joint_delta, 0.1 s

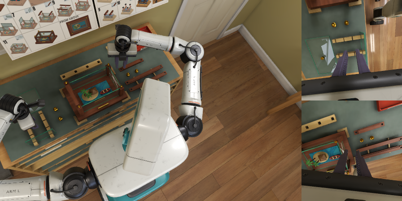R joints 105 32 -93 90 -77 95 79, 488 -144 191, 1 0 -100, -36 -93 0, 26. L joints 111 72 -102 117 -81 94 -41, 385 332 150, 0 0 -100, -100 -7 0, 26. Torso joints 383. Base. Camera -20 146 1237, 24 -30 -92, -45 -87 17

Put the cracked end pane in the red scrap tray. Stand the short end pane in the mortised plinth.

R494467513521507499357500 B500500500
